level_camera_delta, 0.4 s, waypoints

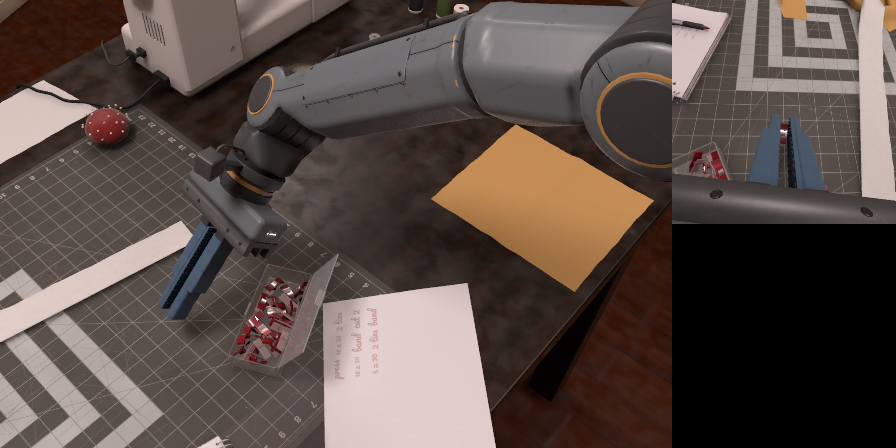R -190 720 476, -52 72 -45, -64 2 77, 9. Camera 1682, 0 77 64, 100 0 0

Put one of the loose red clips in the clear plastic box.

R570485497500533497497
